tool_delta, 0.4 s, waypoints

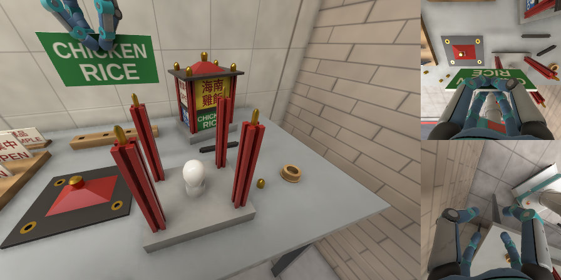R 484 177 105, 0 100 1, -100 0 7, 55, tips 0 -34 123, 34 0 123, 0 34 123, -34 0 123. L -163 -2 252, 0 100 -1, 48 1 88, 5, tips 0 8 123, 9 0 123, 0 -10 123, -11 0 123. Base. Head 15 35. Camera 307, 0 57 82, 100 0 0

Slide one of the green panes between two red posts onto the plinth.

R500500500500500500499t500500500i500500500m500500500r501500500 L408551491500500501495t500490495i488500493m500515492r514500493 E500500
